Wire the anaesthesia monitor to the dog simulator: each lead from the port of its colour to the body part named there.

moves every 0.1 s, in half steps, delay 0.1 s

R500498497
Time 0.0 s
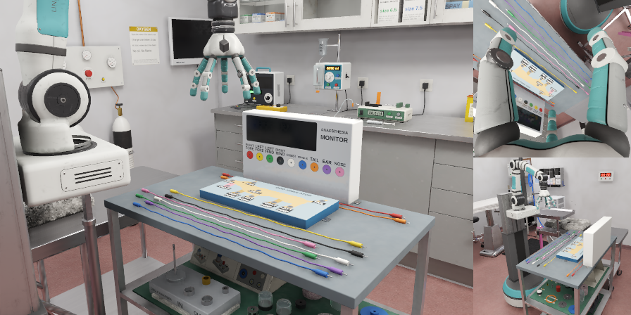C515 R493526527500600500438500579158t500410647i585472647m553573647r447573647l415472647e416432468

R500486497503500497500
R497464497507500492500
R492440501511506488500
R483424507513514485500
R474418517518526486500
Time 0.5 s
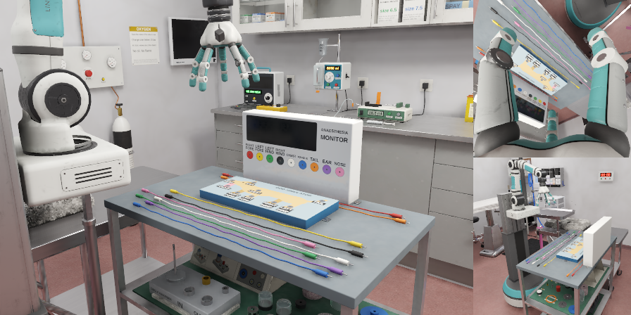C515 R492517528507600505441500581158t500410647i585472647m553573647r447573647l415472647e411432464

R464420529522542487500
R457434537524554494500
R454454537523558501500
R460472537520554504500
R465484533517546507500
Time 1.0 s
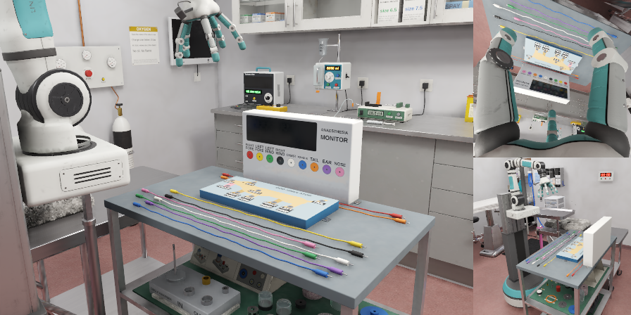C515 R481499537519596518481485597158t500410647i585472647m553573647r447573647l415472647e399433454

R471492527513536509500
R477496520509524508500
R485498511505512504500
R495498503502504501500
hold
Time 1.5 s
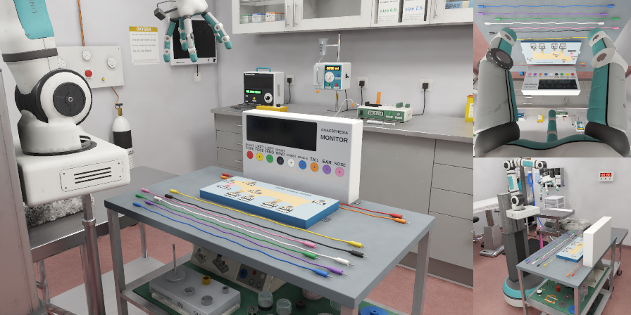C515 R475498544520596522507476597158t500410647i585472647m553573647r447573647l415472647e399433451

hold
hold
R500500497
R501500496
R502498494
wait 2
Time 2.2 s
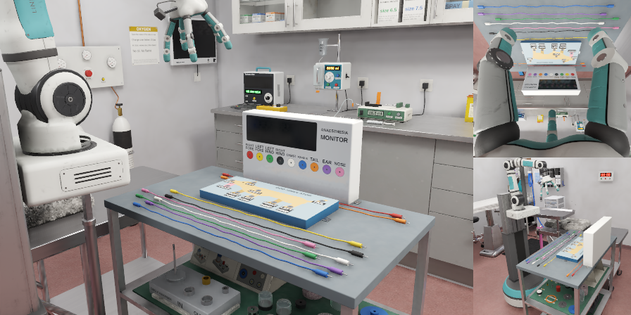C515 R475498544519596522507476597158t500410647i585472647m553573647r447573647l415472647e399433451

hold
B504500500
B514502500
B527503500
B537504499
B540504499
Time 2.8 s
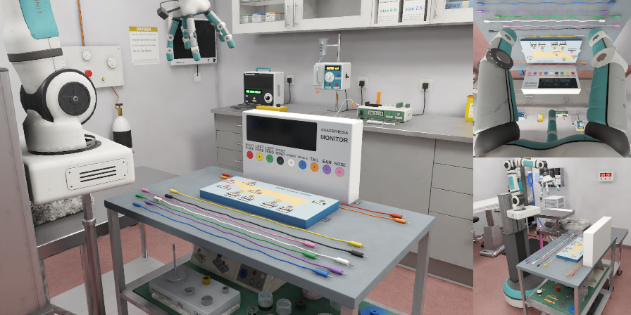C515 R480497548520595522507476597158t500410647i585472647m553573647r447573647l415472647e406433459

B537504500
B529504500
B517502500
hold
hold
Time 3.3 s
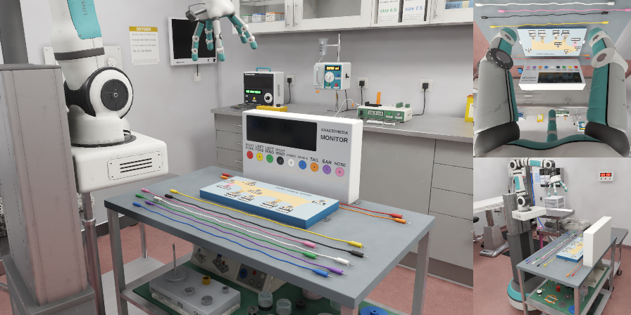C515 R493498561519596522507477597158t500410647i585472647m553573647r447573647l415472647e415433467

hold
hold
hold
hold
hold
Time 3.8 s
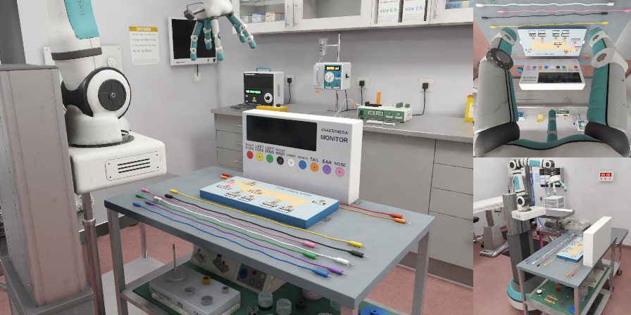C515 R492498560519596522507477597158t500410647i585472647m553573647r447573647l415472647e415433467

hold
hold
R500504497
R501512498e500514500
R503522497e500526500
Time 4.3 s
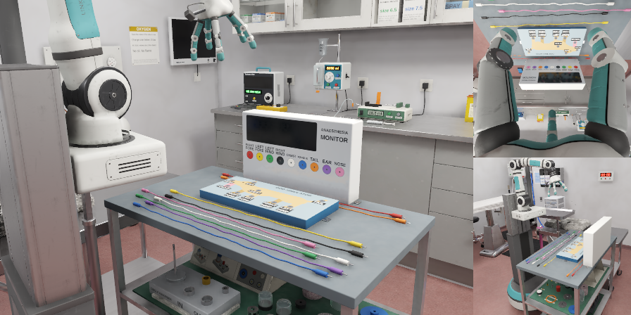C515 R492498560519596522507476597158t500410647i585472647m553573647r447573647l415472647e415434467

R501532496e500536500
R500538497e500540500
R500548497e500542500
R501550498e500540500
R501542498e500540500
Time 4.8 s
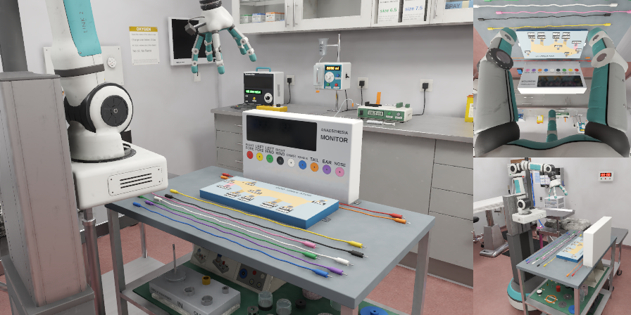C515 R492510560519596522507477597158t500410647i585472647m553573647r447573647l415472647e415444467

R501540498e500540500
R501538496e500540500
R501538496e500540500
R500536497e500540500
R501538498e500540500
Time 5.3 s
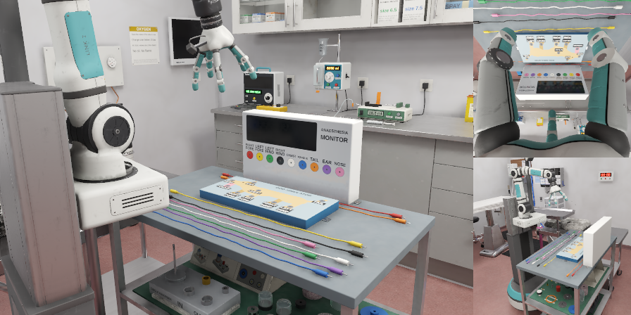C515 R492520560519596522507477597158t500410647i585472647m553573647r447573647l415472647e415453467

R501538498e500540500
R501540498e500540500
R500538497e500540500
R501538496e500540500
R501536496e500540500
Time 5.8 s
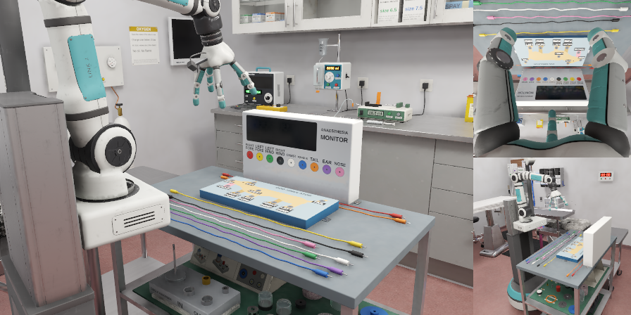C515 R492532560519596522507477597158t500410647i585472647m553573647r447573647l415472647e415467467

R501538498e500540500
R501538498e500540500
R500540497e500540500
R500538497e500540500
R501538498e500540500
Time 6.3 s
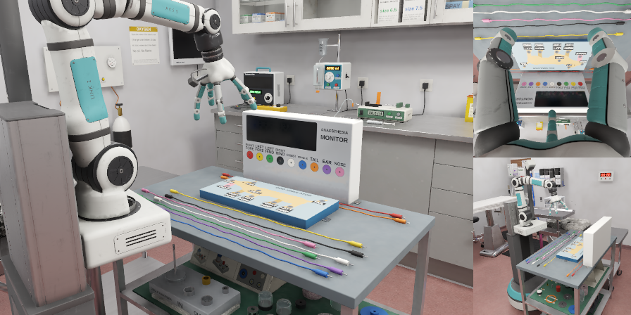C515 R492543560519596522507477597158t500410647i585472647m553573647r447573647l415472647e415478467

R501538498e500540500
R500538497e500540500
R500534497e500540500
R501526496e500540500
R503516497e500526500
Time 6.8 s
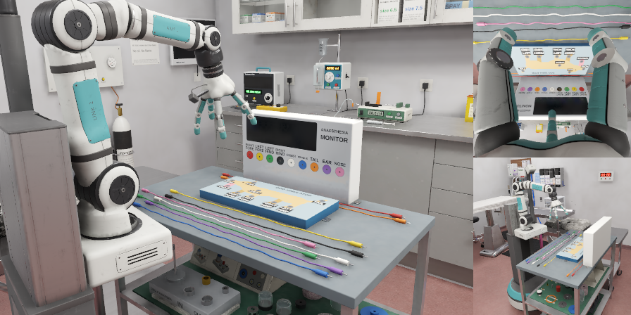C515 R492553560519596522507476597158t500410647i585472647m553573647r447573647l415472647e415489467

hold
hold
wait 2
R500500497
R501500496t500502500i498501500m499499500r501499500l502501500
R511506491499502502500t500505500i495502500m497496500r503496500l505502500
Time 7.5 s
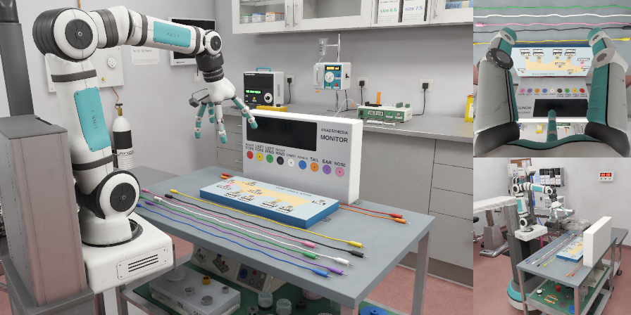C515 R492555559519596522507476597158t500410647i585472647m553573647r447573647l415472647e415490467

R520510486497502500500t500508500i492503500m495493500r505493500l508503500
R526514483497502500500t500510500i491503500m494492500r506492500l509503500
R530516478496500502500t500510500i490503500m494492500r506492500l510503500
R535518475494496500500t500508500i490503500m494491500r506491500l510503500
R541518472493494499500t500506500i490503500m494491500r506491500l510503500
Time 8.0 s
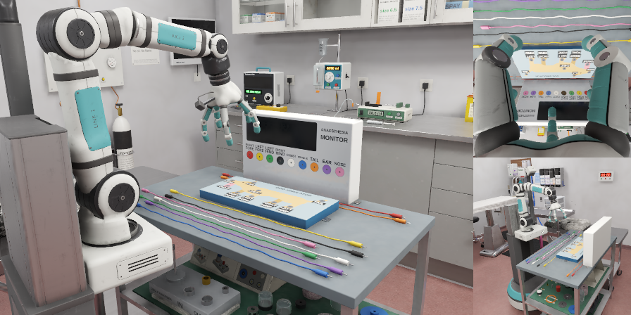C515 R498558555519596519508480598138t500423647i573476647m545562647r455562647l427476647e417489471

R545520467493492499500t500505500i490503500m494491500r506491500l510503500
R549522466492490501500t500506500i490503500m494491500r506491500l510503500
R550524464490488499500t500507500i490503500m493491500r507491500l510503500
R553526464490486499500t500508500i489503500m493491500r507491500l511503500
R553526464492484501500t500508500i489504500m493491500r507491500l511504500
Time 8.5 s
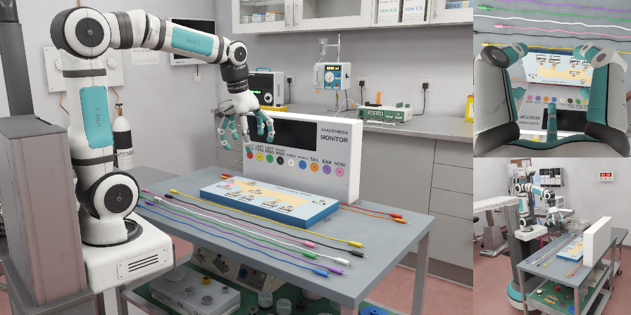C515 R510564548517598513499487599112t500432647i560481647m537550647r463550647l441481647e421489475

R553526464493482499500t500508500i489504500m493491500r507491500l511504500
R552526463493482499500t500508500i489504500m493491500r507491500l511504500
R552526463492482501500t500508500i489504500m493490500r507490500l511504500
R553526464492482501500t500509500i489504500m493490500r507490500l511504500
R553528464493480499500t500510500i489504500m493490500r507490500l511504500
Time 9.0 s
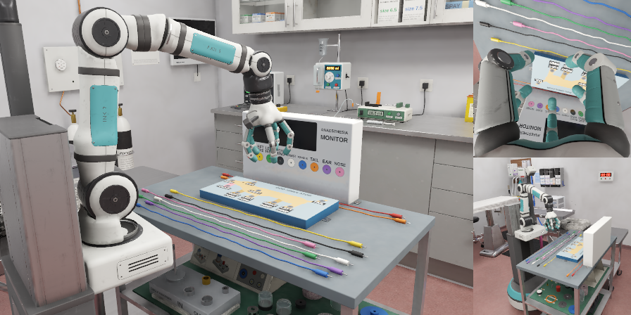C515 R525572537514599508481495598079t500446647i542487647m526536647r474536647l458487647e432489482

R552528463493480499500t500511500i488503500m493490500r507490500l512503500
R550528461493480502500t500512499i488503499m493490499r507490499l512503499
R552528463493478502500t500512499i494502499m496495499r504495499l506502499
R550530464494478500500t500512500i494502500m496495500r504495500l506502500
R550530464494480500500t500511500i496502500l504502500
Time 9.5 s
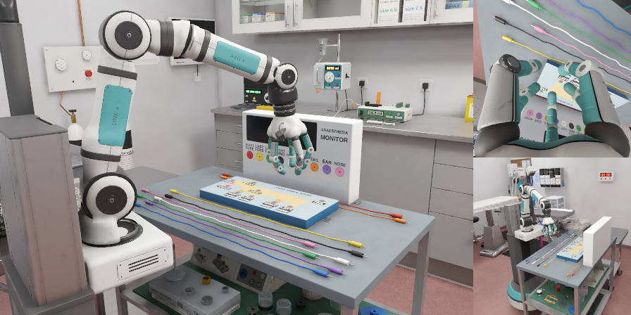C515 R540580527511599504461500592047t500463646i528491646m517523646r483523646l472491646e444491486

R550530464494480500500t500506500i499500500m499499500r501499500l501500500
R549532466496478502500t500509496i484505493m490487493r510487493l516505493
R549532466496478502500t500501500i499500500m499499500r501499500l501500500
R546534466496478502500t500503501m501501501r499501501
R546536466497478500500t500508497i491503495m494492495r505492495l509503495
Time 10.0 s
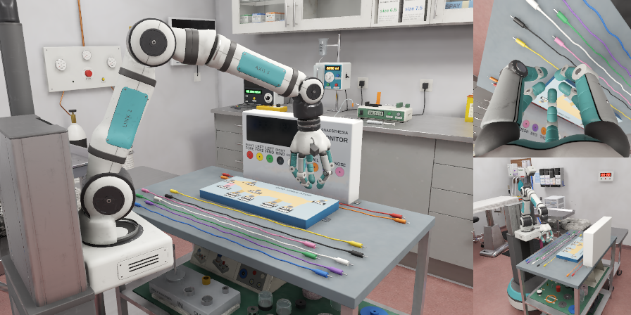C515 R554590518509600502443503582028t500474645i519494645m511516645r489516645l481494645e457496488

R546536466497480500500t500499501i503499501m502503501r498503501l497499501
R545538467497480500500t500499501i502500501m501502501r499502501l498500501
R543542469496482502500i508498504m505507504r495507504l492498504
R541544472497482503500
R537544474499484502500
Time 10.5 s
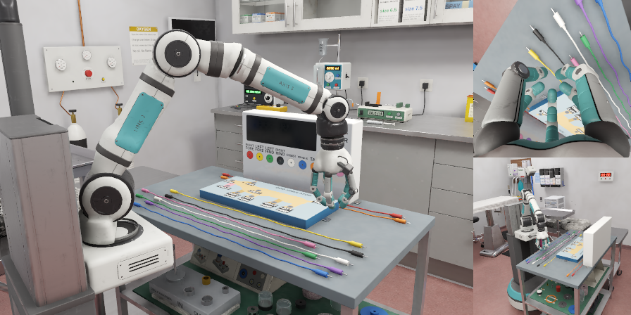C515 R567601509506600501428504570032t500474647i523493646m513519646r486519646l477493646e471503488

R531542477499488502500
R526540480499492502500m501500500
R519538485497494503500
R512532489499498504500
R509528492
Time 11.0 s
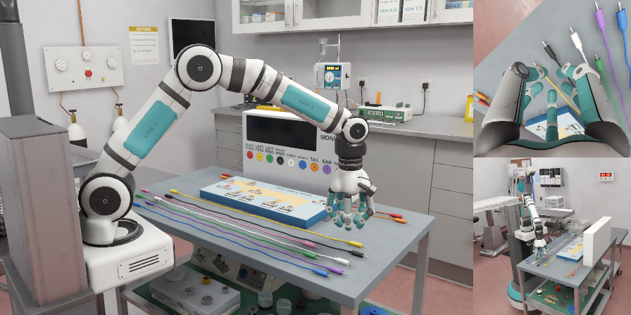C515 R574612504503600500422503563034t500474647i524493647m515520647r486520647l476493647e480509488

R505524494499500502500
R501520496499500502500
R498512499
hold
hold
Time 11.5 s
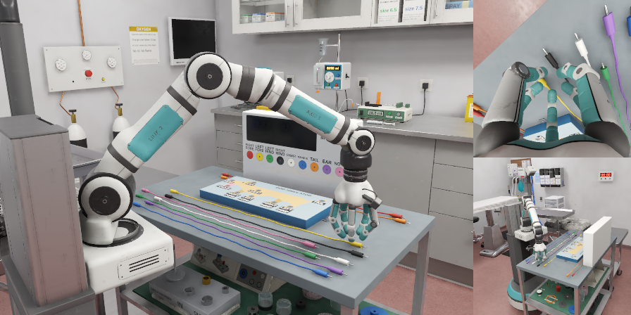C515 R575618503501600499422501563034t500474647i524493647m515520647r485520647l476493647e484512488

hold
hold
hold
R497496500
R496496502
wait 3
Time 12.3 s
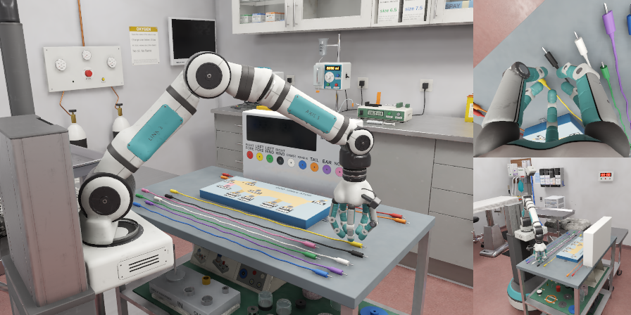C515 R575618503501600499422501563034t500474647i524493647m515520647r485520647l476493647e483512488

R503508487502502501500
R508518475
R510526471500504500500
R508530475
R505528483
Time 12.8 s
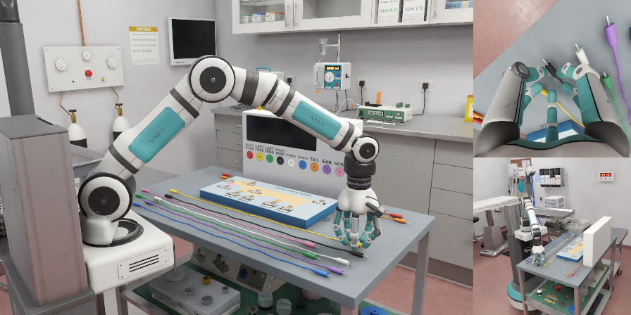C515 R577623499501600500423501564034t500474647i524493647m515520647r485520647l476493647e486514487

R501526493t500502500i498500500m498498500r501498500l502500500
R498518499t500505500i495501500m496496500r503495500l505501500
R497512500t500505500m496496500
R498506499t500501499i498501499m499498499r501498499l502501499
R500502497t500501499i499501499m499498499r501499499l501501499
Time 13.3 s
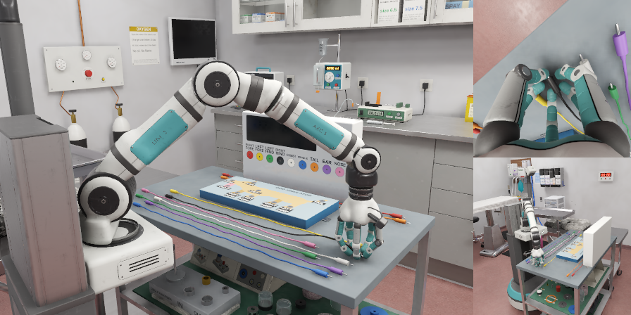C515 R578628497501600499423501564026t500479647i520493647m512517647r488517647l480494647e488517486

R500500497500502500500
Rt500501500i499500499r501499499l501500499
Ri499500500l501500500
R497498500498500499500
R496496502489500488500
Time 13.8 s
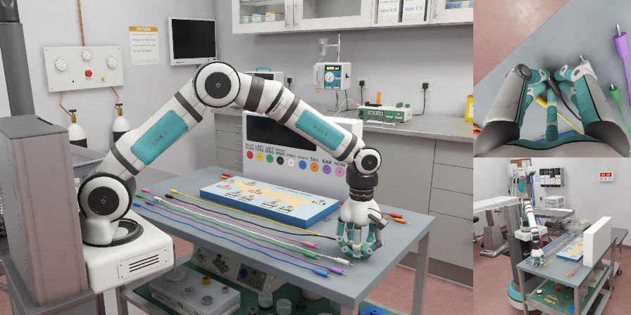C515 R578628497501600499424501565025t500480646i519494646m512516647r488516646l481494646e489517486

R495494503479500476500r501499500
R492492503471500466500
R490492505468500461500
R491492508469500462500
R491492508469500465500
